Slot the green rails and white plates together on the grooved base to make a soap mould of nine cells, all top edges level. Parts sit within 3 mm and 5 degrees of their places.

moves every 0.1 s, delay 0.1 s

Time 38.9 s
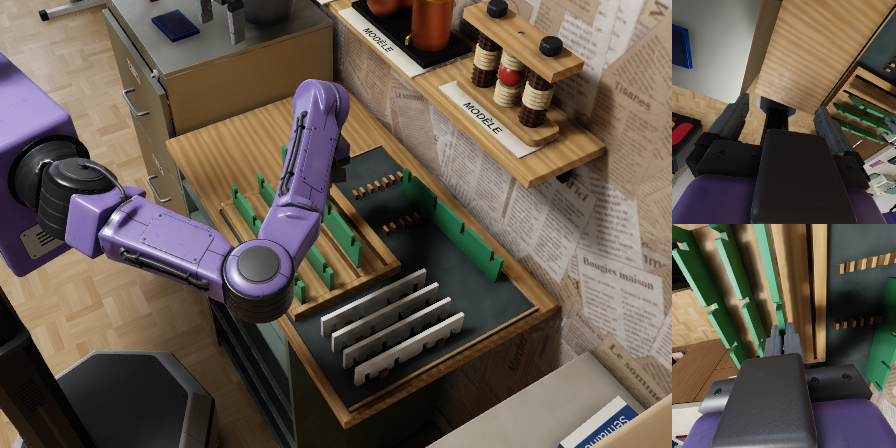C548 R492727471497600505586500550007e474682388 L444688550500600500569500427094e361620539

R499509500
R499512501
R499513501
R500513500
R500512500
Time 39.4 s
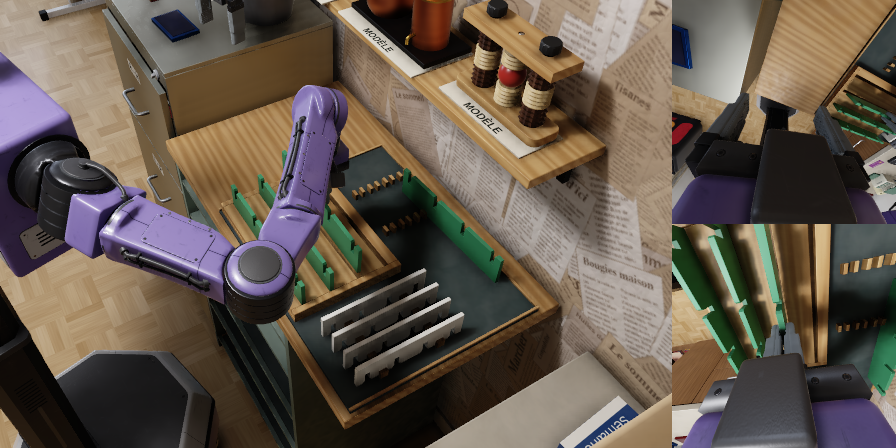C548 R492731471498600504586500551007e474683388 L444688550500600500569500427094e361620539

R500510499
R500509499
R501507499
R501506498
R501504498
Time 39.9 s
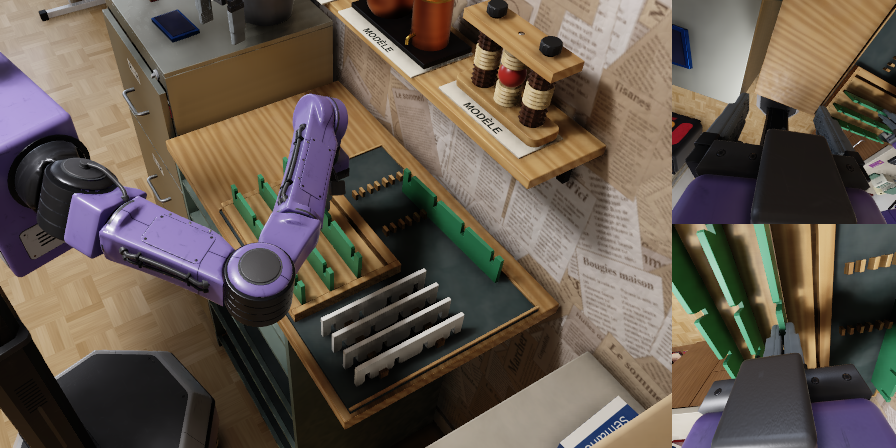C548 R493735471498600504586500551007e474684387 L444688550500600500569500427094e361620539

R501504498499500500500
R500504499
R500505500498500499500e501506505
R499506501497500498500
R499506501497500498500
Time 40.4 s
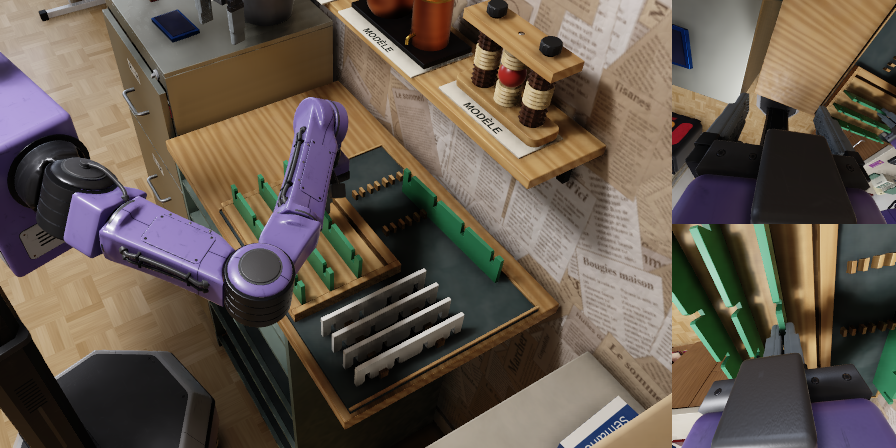C548 R493737471499600502586500550007e474685388 L443688550500600500569500427094e361621539

R499506501497500498500
R499505501
R499505501
hold
hold
